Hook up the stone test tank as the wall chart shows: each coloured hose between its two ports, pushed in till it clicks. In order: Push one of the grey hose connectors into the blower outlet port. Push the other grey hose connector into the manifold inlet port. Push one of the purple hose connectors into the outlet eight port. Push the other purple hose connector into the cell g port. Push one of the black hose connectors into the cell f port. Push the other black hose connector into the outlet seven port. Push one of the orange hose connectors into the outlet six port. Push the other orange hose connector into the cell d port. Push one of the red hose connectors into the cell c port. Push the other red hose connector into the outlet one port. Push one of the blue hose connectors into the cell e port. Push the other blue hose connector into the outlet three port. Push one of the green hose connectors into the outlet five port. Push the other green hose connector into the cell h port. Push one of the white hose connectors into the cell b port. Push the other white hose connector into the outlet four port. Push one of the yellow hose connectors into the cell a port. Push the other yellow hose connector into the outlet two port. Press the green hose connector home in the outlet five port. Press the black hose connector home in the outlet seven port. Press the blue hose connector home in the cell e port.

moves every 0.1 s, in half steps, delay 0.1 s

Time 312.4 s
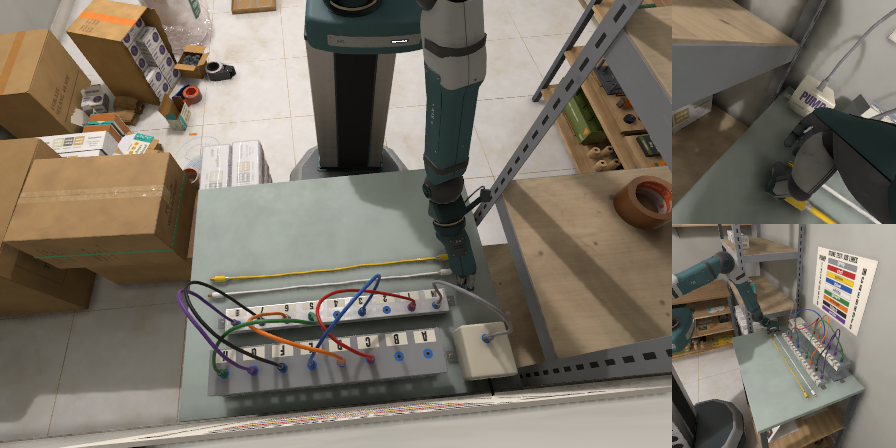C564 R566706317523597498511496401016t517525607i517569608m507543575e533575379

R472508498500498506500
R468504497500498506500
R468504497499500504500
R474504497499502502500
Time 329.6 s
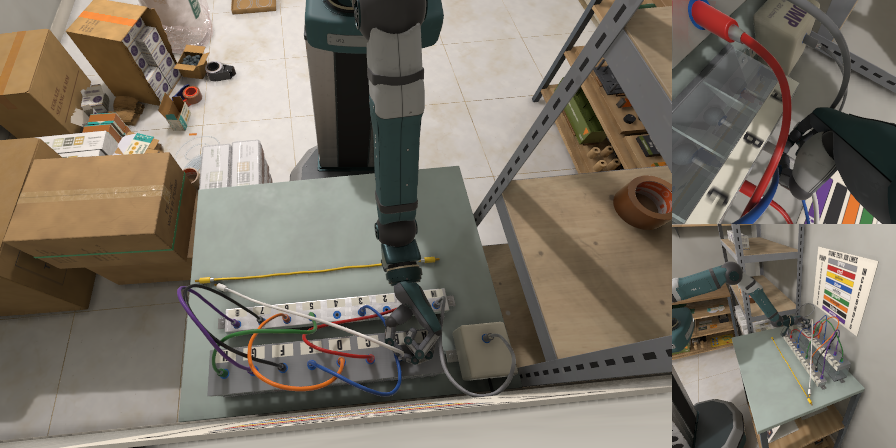C564 R523674265453529417587498450000t515538606i519554609m507545563e515583372

hold
R499516504t504511494i503488491m500500501
R499510502t503504497i501496495m500499505
R499504502t503496501i500505498m500499509
R501498502t502493502i499508499m500499506
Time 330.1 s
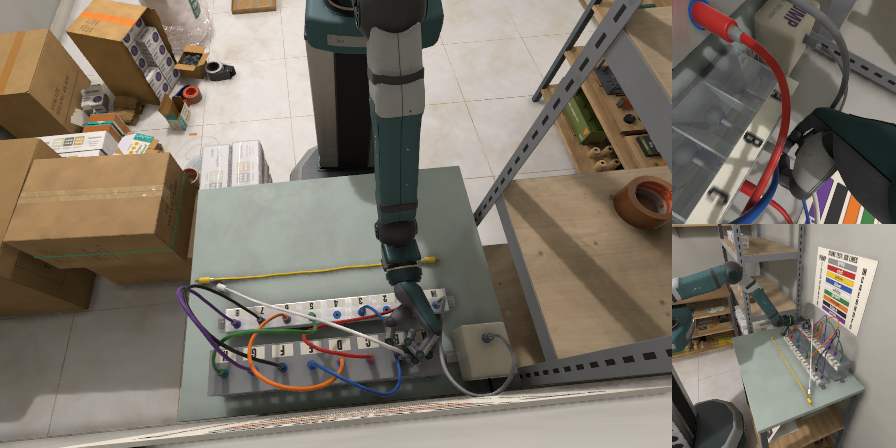C564 R523674265452530417587499450000t516537605i519556608m507544568e515582372

R499498502t502493503i499508500m500500503
R496498501t502495501i499505500m499500504
Rt502497500i500501500
Rm500501505
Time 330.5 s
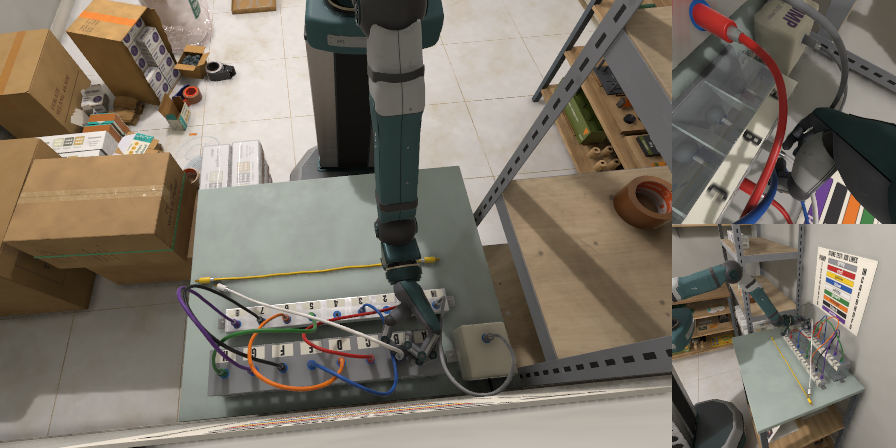C564 R523673266452530417587500450008t518531607i518563608m506543572e515582372

Rm500501504
Rt500499500m500501504
Rm500500502
R502498506i500501500
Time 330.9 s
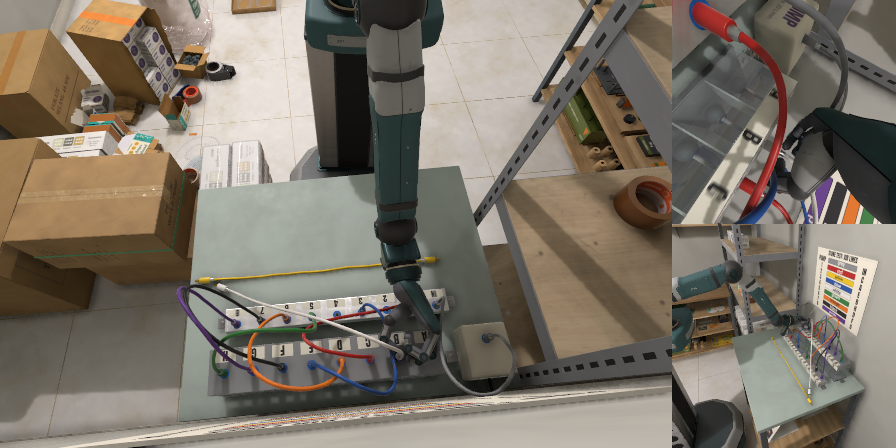C564 R523673266452530417587500450009t518530607i518563608m506544577e515582372

R510490520500498500500
R511478530t500499500
R503460530t499499500m500500499
R491448526t499500500
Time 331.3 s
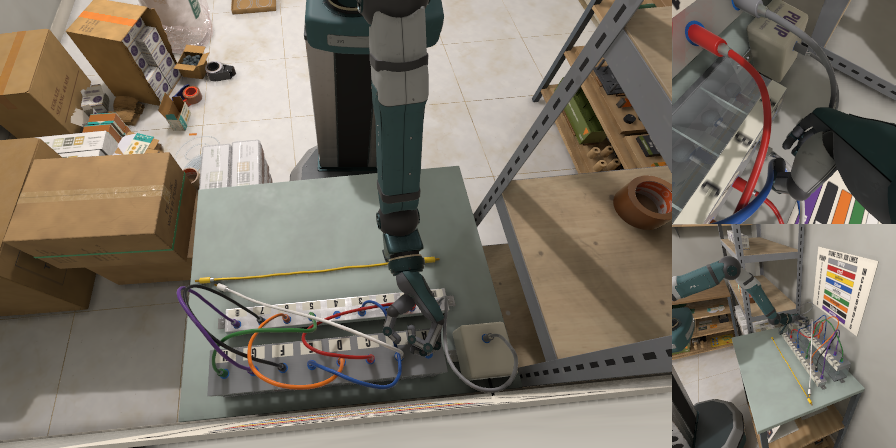C564 R524670270453530417587500451009t518530606i518564608m506544578e515578374

R483442526m500499498
R481448535500502500500t500501500m500500498
R482462553m500500498
R484476567502500501500
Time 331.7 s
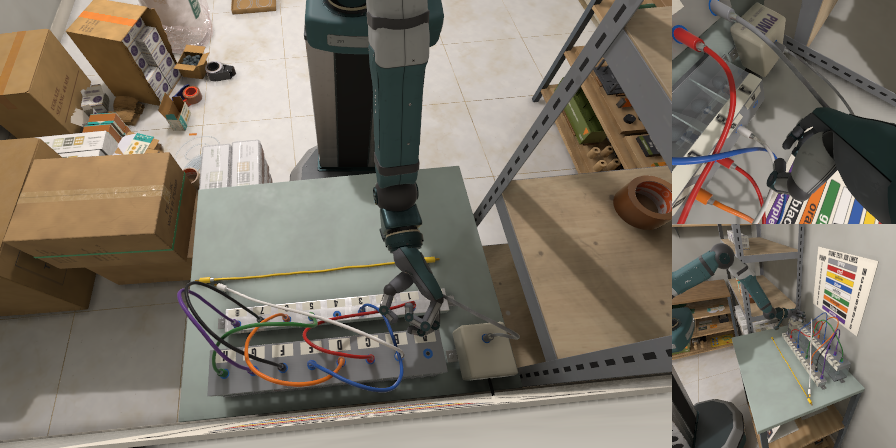C564 R521658279453530417587500450009t518530606i518564608m506544575e514562380

R486486573
R487492577504500501500
R488496579
R485496577
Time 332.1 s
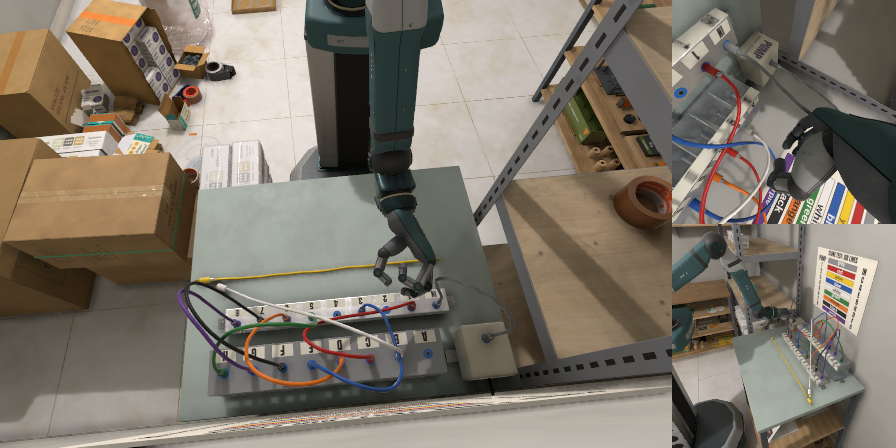C564 R519656296453532418587502451009t518530606i518564608m506544575e513553386

R480498575502502501500
R470500575507506496500
R452504579513512486500
R434510575518522476500
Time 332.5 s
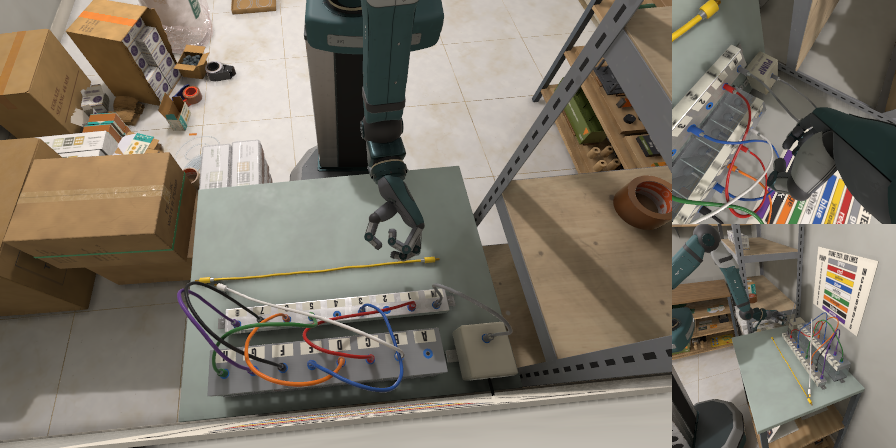C564 R515656310451536420586501448009t518530606i518564608m506544575e512549389

R418516561520530469500
R407520546519534465500
R400524529517538466500
R401524516517540466500
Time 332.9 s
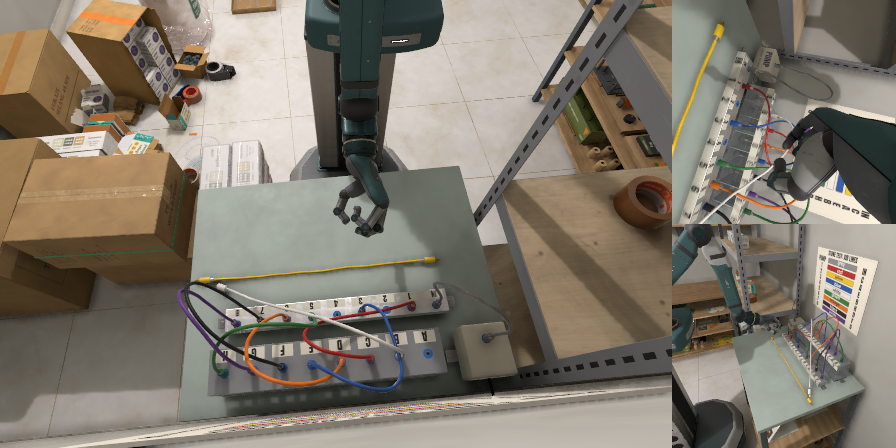C564 R498660323447557437572491431009t518530606i518564608m506544575e504543394

R404522505517540466500
R404520501515542464500
R403522497514544463500
R402522491512544463500
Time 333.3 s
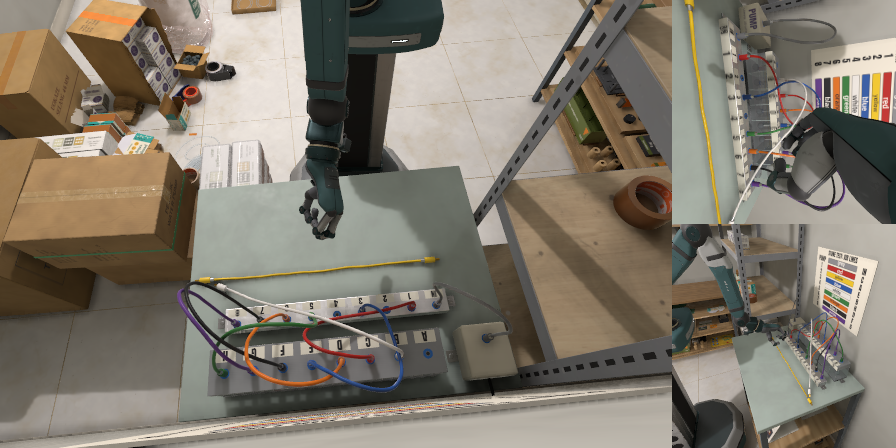C564 R478666326449577461544484412009t518530606i518564608m506544575e494543395

R401522489511544466500
R402522487511544466500
R408522485508544464500
R409522481507544467500
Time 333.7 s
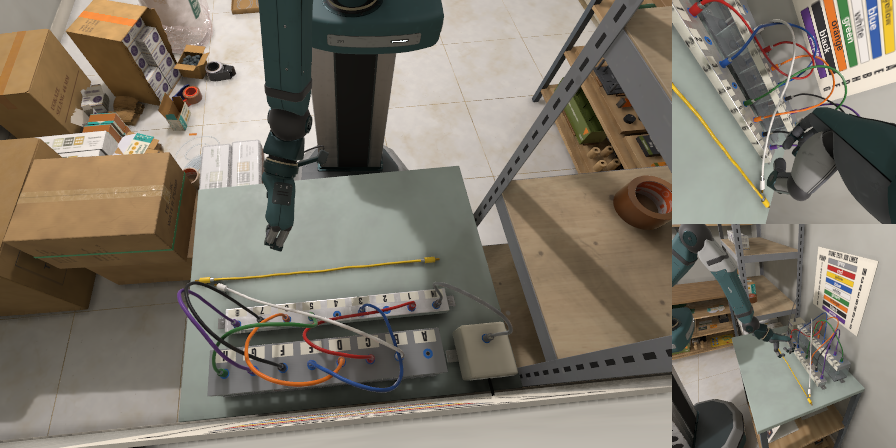C564 R457672323466593484504485401009t518530606i518564608m506544575e482546395

R402524472506542469500
R400526463506542471500
R409534454505542467500
R427542448504536472500
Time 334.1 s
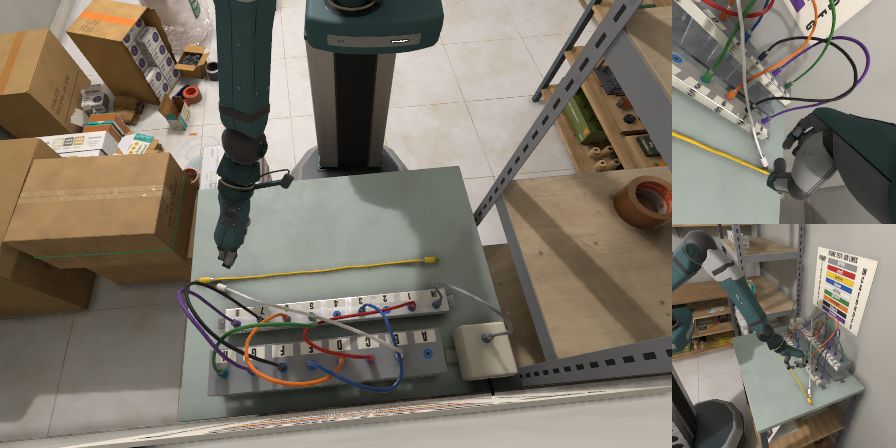C564 R440677318483598496474491404009t518530606i518564608m506544575e474552392

R452554451502520485500
R474562460
R490568465498500501500
R498562471498498501500
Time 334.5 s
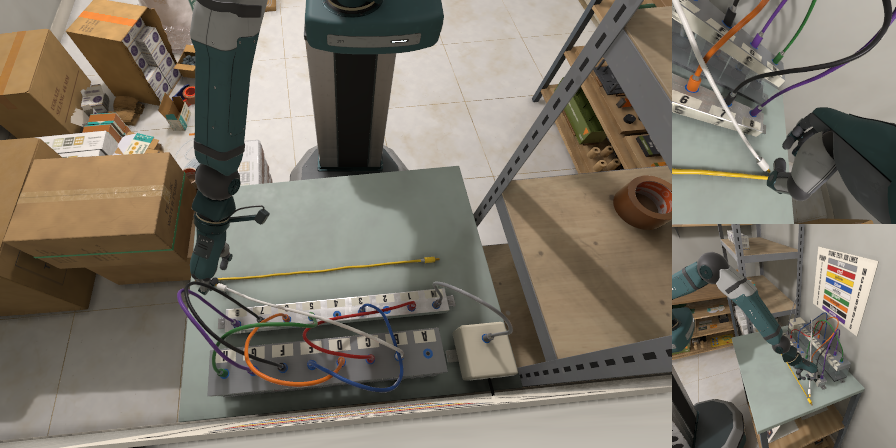C564 R431689308493600499461497408009t518530606i518564608m506544575e468566386

R502536485
hold
hold
hold
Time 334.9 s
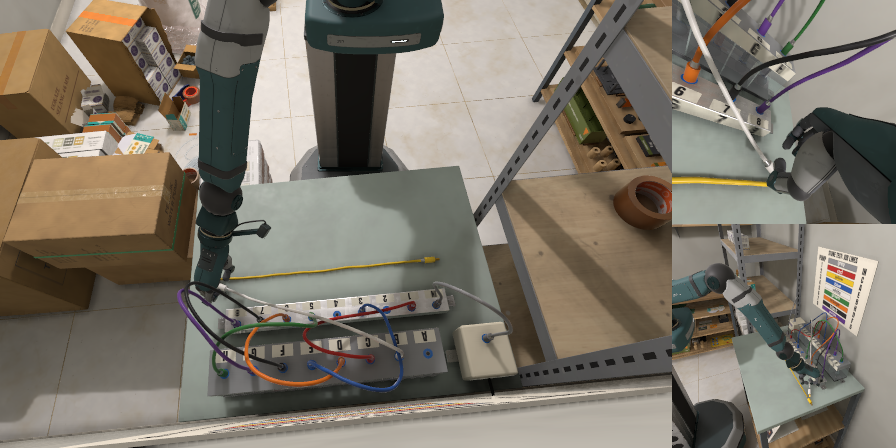C564 R431695305493600499461496408009t518530606i518564608m506544575e466574382

hold
R502516499501498502500
R502532501501496502500
R502536501
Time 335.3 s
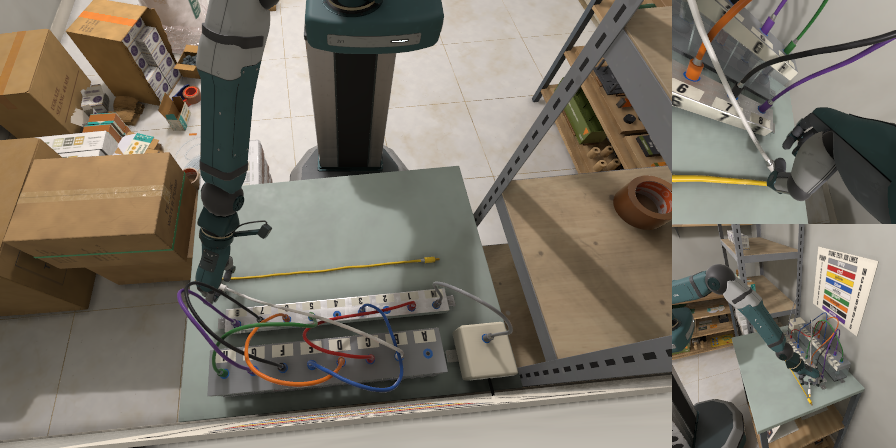C564 R431698306493600499462496407009t518530606i518564608m506544575e466575382

R500528500
R500526500
R500524500
R500516500
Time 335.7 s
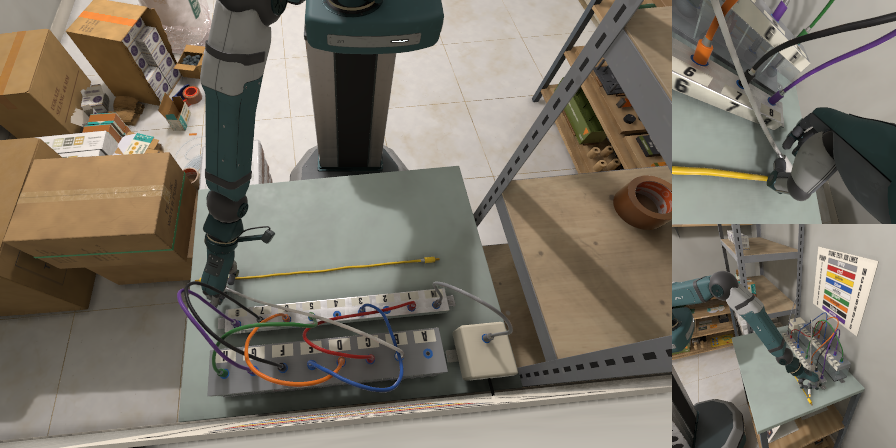C564 R431704305492600499463496407009t518530606i518564608m506544575e466581381

R500504500
hold
hold
Rt500505500i500495500
hold
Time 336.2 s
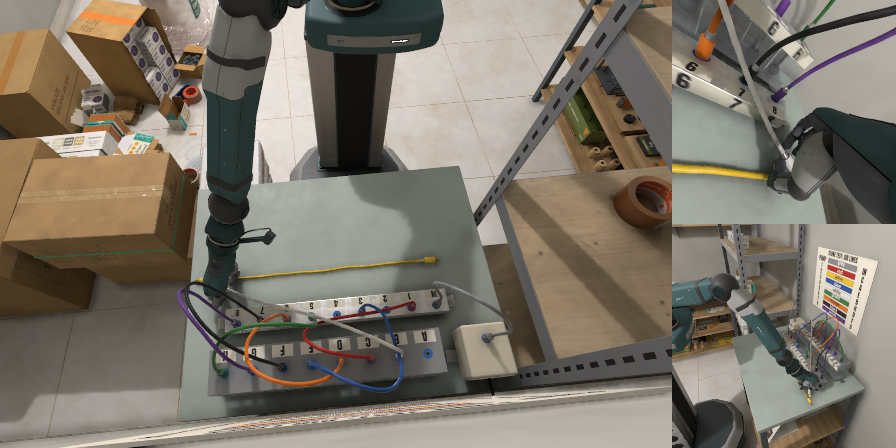C564 R431705305492600499463496407009t518530607i518564608m506544575e466582380

Ri501495500
Ri501495500
Rt500501500i501495500
Rt500502500i500495500
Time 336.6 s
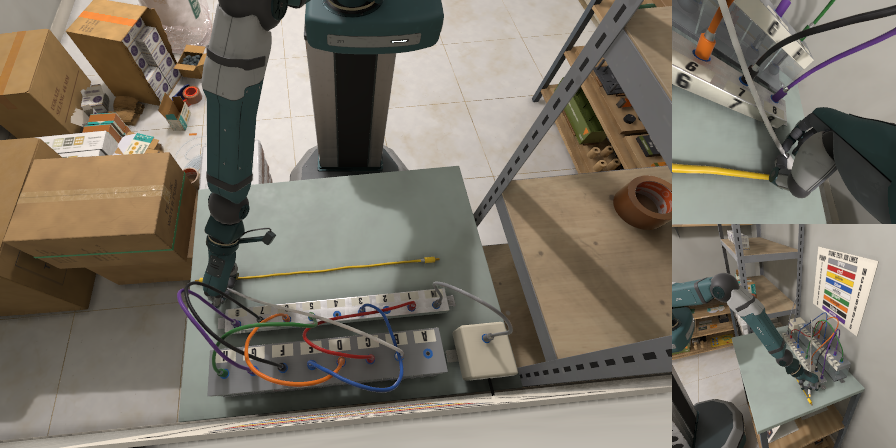C564 R431705305492600499463496407000t518535607i519556608m506544574e466582380

Rt500501500
Rt501503497i501495497m500500499
Rt501508495i502491494m500500497
Rt501512493i502488492
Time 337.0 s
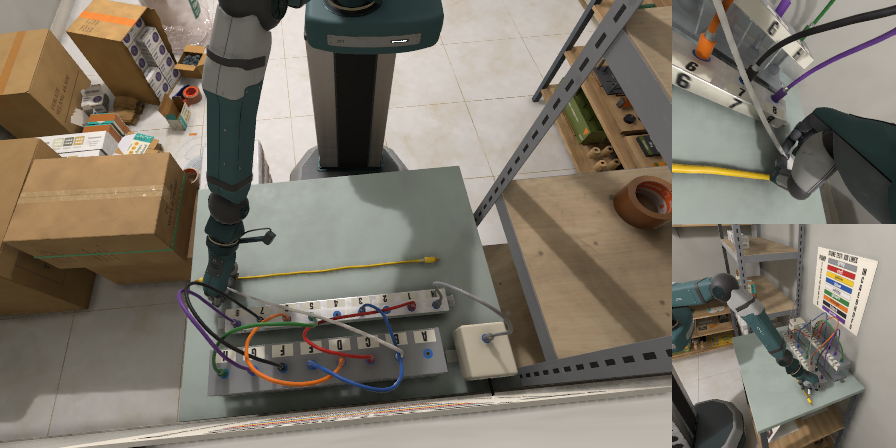C564 R431705305492600499463496407000t518535606i519554608m506543574e466582380

Rm500500497
Rm500500497
Rm500500497
Rt501512494i500489493m500500497
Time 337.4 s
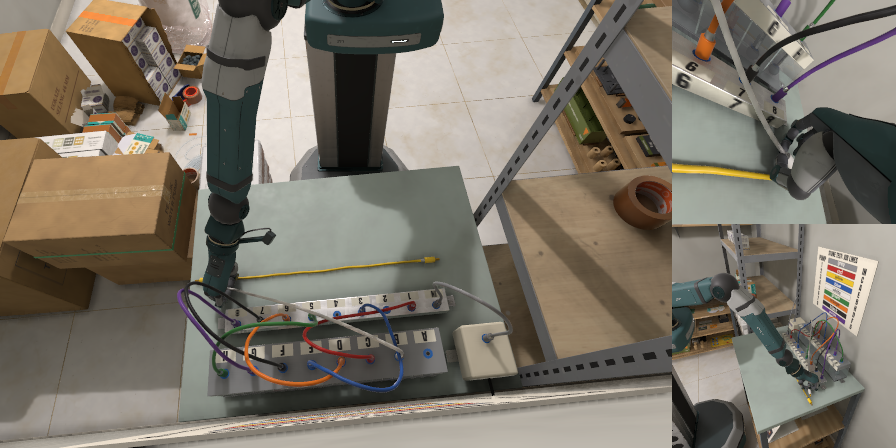C564 R431705305492600499463496407000t518536605i521553607m506544570e466582380

Rm500500497
R500496500m500500497
R500480500i501488493m500500497
R501464502m500500497
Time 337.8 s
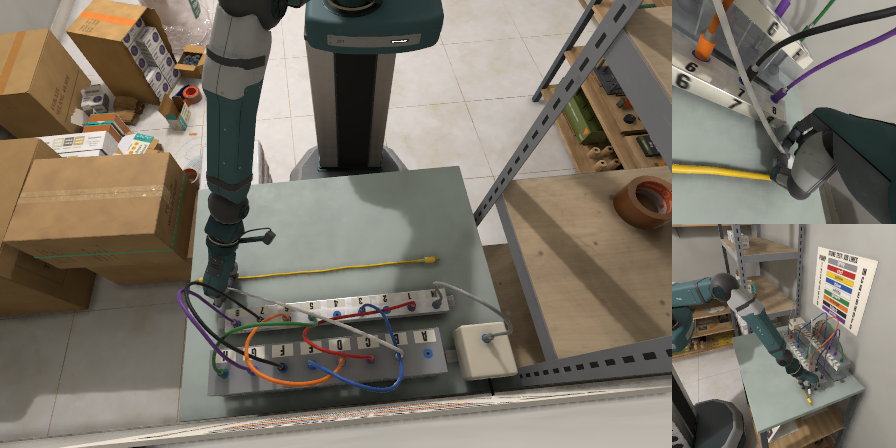C564 R431704305492600499463496407000t518537605i520553607m506544566e466581380

R506452505
R513450509495506497500
R526444519482518489500m500501499
R540438530471530479500
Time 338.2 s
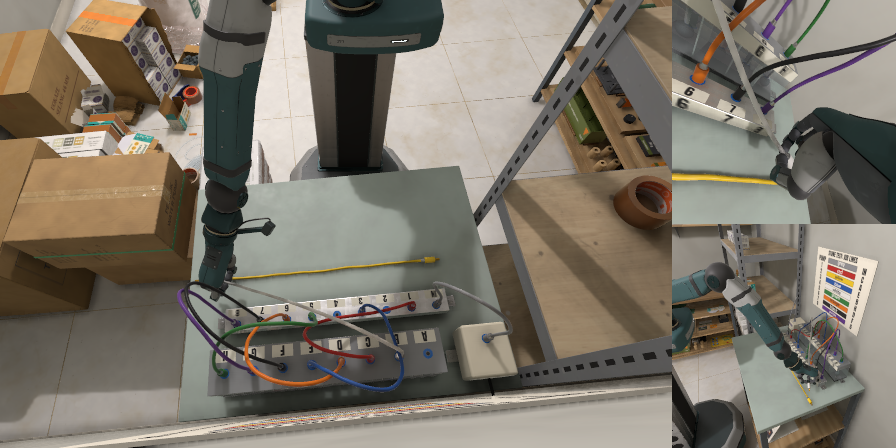C564 R433695307494600495460493409000t518536606i520553608m506544564e467574382

R554438536466534475500
R568450539462532471500
R579468535461530468500
R586484531463526465500
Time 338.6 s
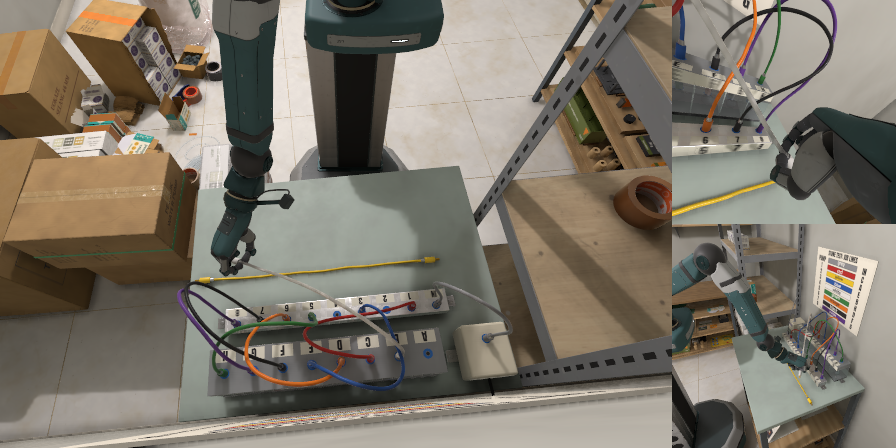C564 R448682314510593466434480427000t518536606i520553608m506545563e473559388

R595500524462520463500
R601510518462516461500
R604512505461512459500
R602512493462510457500
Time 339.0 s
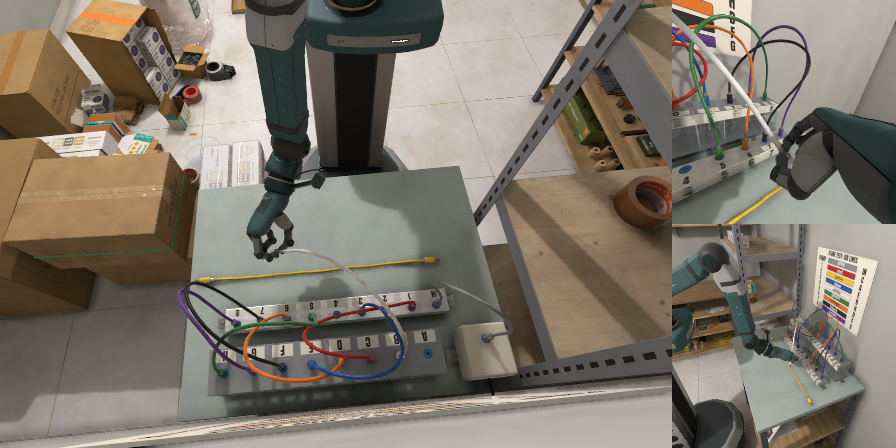C564 R466681317525578442422481441000t518536606i520553608m506545563e478561384

R600512479464506454500
R595512470465504452500
R583512463470502453500
R569512459473500458500
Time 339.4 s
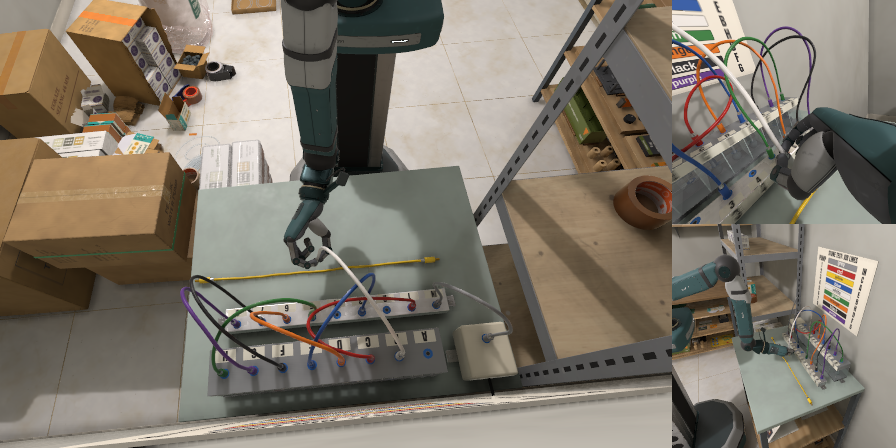C564 R487682312544548424415495448000t518536606i520553608m506545563e487572376

R551512452482498474500
R534514444489496491500
R518514439493496498500
R507516438494498502500
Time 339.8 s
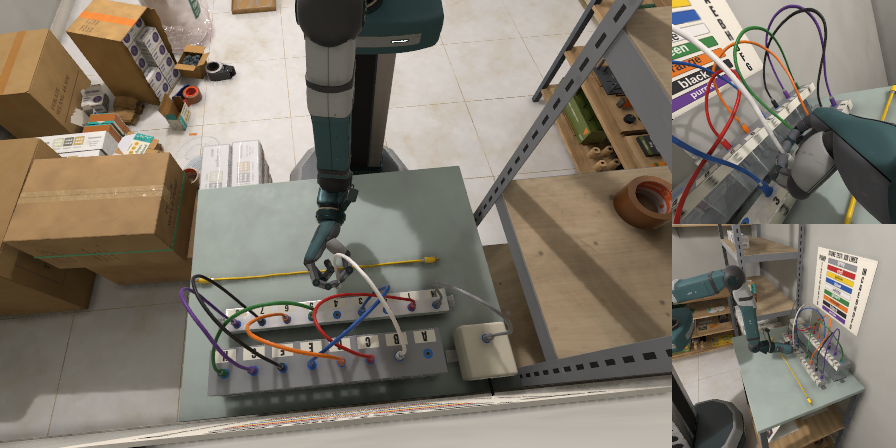C564 R497685300552531420416502446000t518537606i520553608m506545563e494582372

R500516444
R496516457498500501500
R495508476
hold
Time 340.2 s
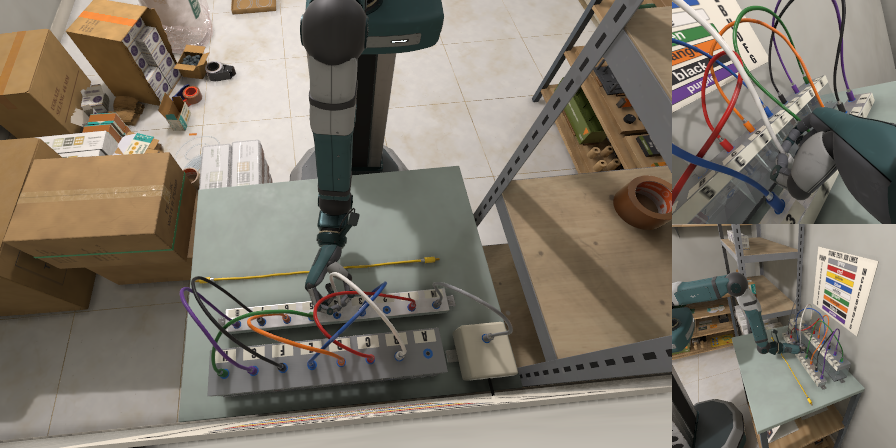C564 R497688289552529420416500446000t518537606i520553608m506545563e495590370

hold
hold
hold
hold
R496510501
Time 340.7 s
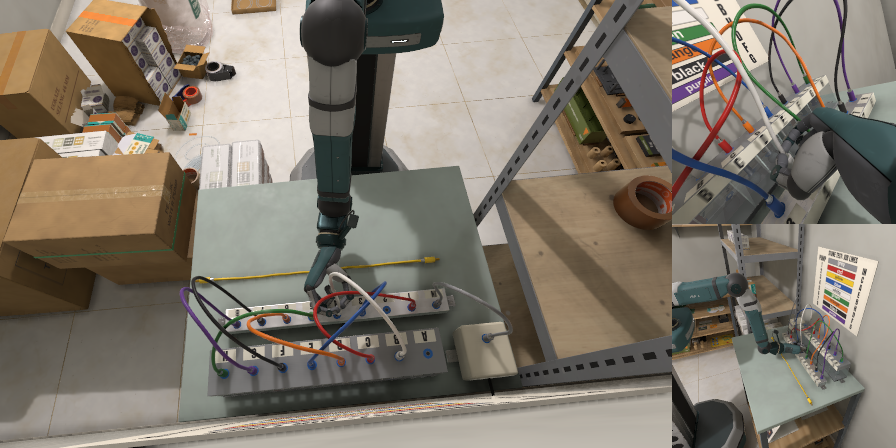C564 R497688289552529420416500446000t518537606i520553608m506545563e495590370

R492520502
R492522502
R496516499500500500500
R499512498
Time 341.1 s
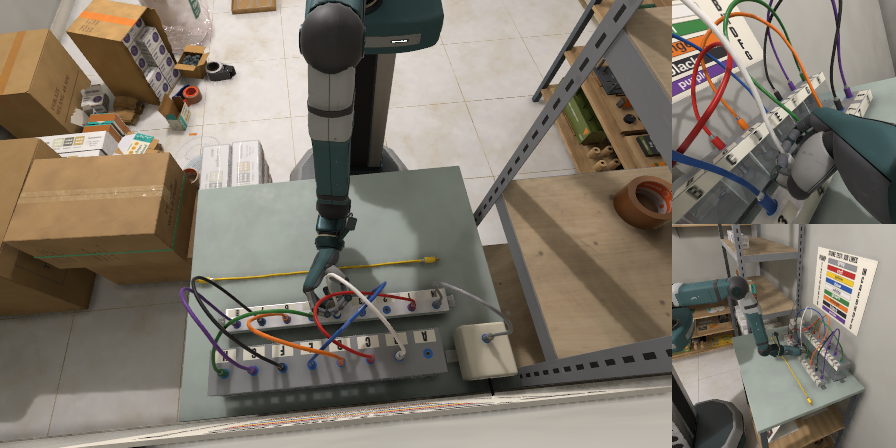C564 R495691289551529419416500446000t518537606i520553608m506545563e494593370

R499510498
hold
hold
hold
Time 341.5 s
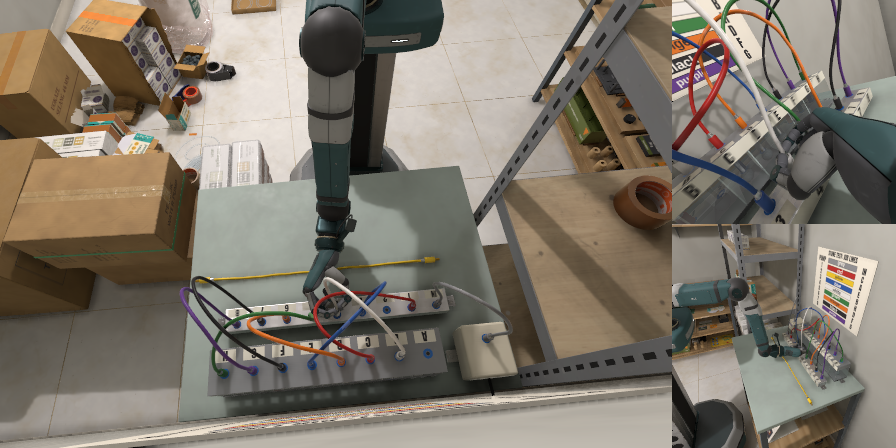C564 R495692289551529419416500446000t518536605i520553607m506545563e494595369

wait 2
R501506498512498507500
R501506496523494516500
R501506496528494519500
R501506496528492517500
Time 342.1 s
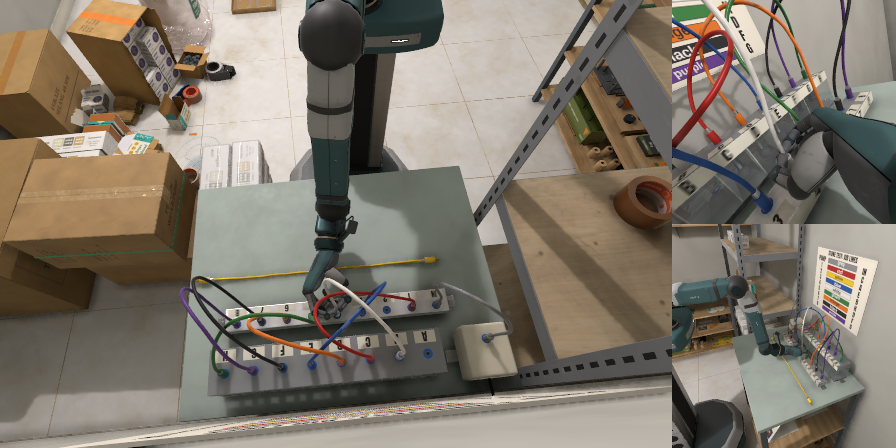C564 R495693289551538423417499445000t518536605i520553607m506545563e494591370

R501510498518494511500
R500514500
R501518502
R501522504
